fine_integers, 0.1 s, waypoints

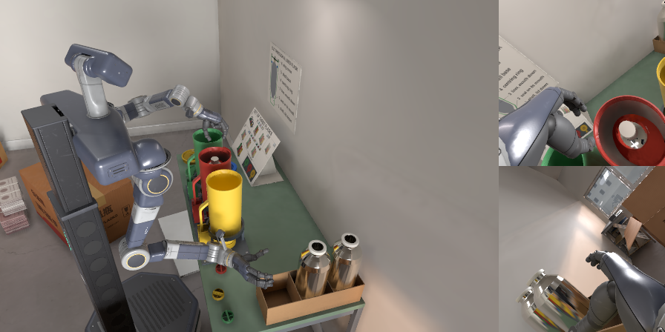R 342 -481 807, 80 -60 8, -60 -78 19, 96, tips 15 -25 115, 21 119 116, 4 120 117, -12 120 114, -28 114 95. L 492 36 1034, 10 -7 -99, -87 48 -12, 46, tips 15 -16 124, 24 -77 125, 6 -77 125, -10 -41 66, -21 -39 60. Base. Camera -240 -1033 1779, 54 62 -57, 76 -64 2
34210,-48064,80701,17587,-4039,17875,9600,1518,-2507,11505,2105,11880,11558,433,11955,11687,-1230,12001,11365,-2781,11448,9465,49180,3648,103433,-15641,26573,-1732,4576,1493,-1649,12438,2379,-7732,12538,623,-7718,12520,-972,-4057,6574,-2145,-3863,5970,0,0,0

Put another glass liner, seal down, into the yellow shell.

38786,-53495,79101,18171,-6606,18127,9589,1454,-2596,11499,2106,11881,11556,433,11943,11689,-1232,12000,11369,-2819,11657,9279,49089,3601,103529,-15488,26668,-1581,4566,1506,-1581,12439,2376,-7739,12536,620,-7725,12517,-974,-4060,6573,-2125,-3857,5975,2,-4,2
